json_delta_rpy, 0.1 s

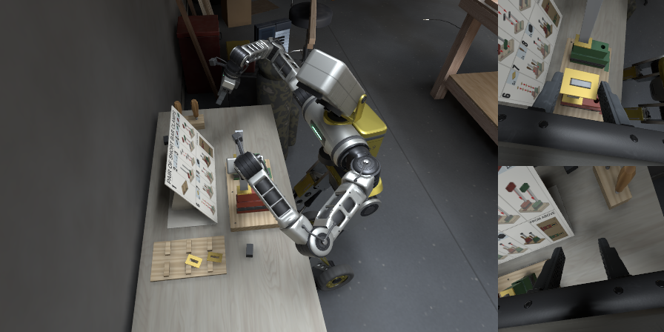R 386 -358 265, 40 -15 -91, -34 -94 0, 49. L 411 63 292, -13 -69 -71, -98 20 -1, 51. Base. Camera 615 790 1102, -20 -65 -74, -95 30 -1

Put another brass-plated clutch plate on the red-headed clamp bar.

{"left": {"position": {"x": 0.0, "y": -0.1, "z": -8.7}, "grip": 0.37}}
